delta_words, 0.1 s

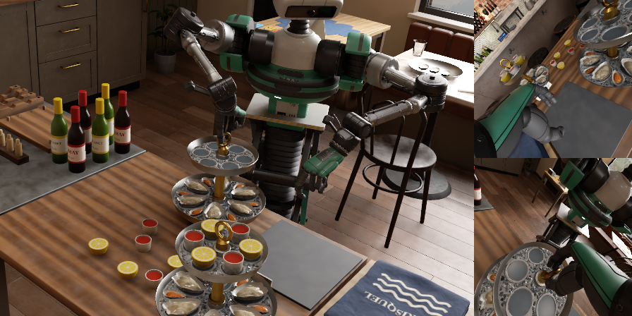R 31 777 1607, -2 100 2, 33 -2 94, 20, tips 13 29 124, 23 63 125, 7 64 125, -10 40 66, -21 39 60. L 287 841 1440, 1 100 1, 88 -1 47, 50, tips 15 -14 125, 24 -79 125, 6 -79 125, -10 -40 66, -21 -39 60. Base. Camera 1061, 4 46 88, 100 -9 0

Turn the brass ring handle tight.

R up 1 ccw 1 close 14t514506498i500504500m498498498r500500500l500500500 L right 0 open 1t500500499i500501500m500500500r500501499l500500500 B500500500
